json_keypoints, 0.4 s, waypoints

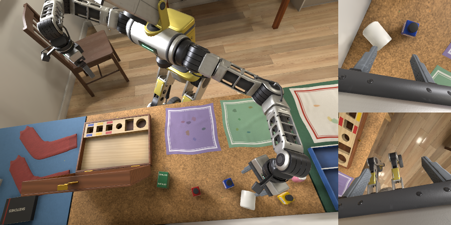R 360 -181 254, 0 0 -100, 0 -100 0, 110. L 268 634 84, 27 -13 -95, -44 -90 0, 72. Base. Camera 451 545 793, -26 -42 -87, -66 73 -16
{"right": {"points": [360.4, -180.7, 374.4, 360.5, -115.7, 254.5, 360.5, -245.7, 254.4]}, "left": {"points": [236.1, 649.5, 199.0, 247.8, 592.4, 84.5, 288.6, 674.7, 84.4]}, "base": [0.0, 0.0, 0.000]}

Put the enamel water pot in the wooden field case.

{"left": {"points": [224.4, 643.3, 189.4, 280.0, 593.7, 84.7, 286.0, 685.4, 84.8]}}
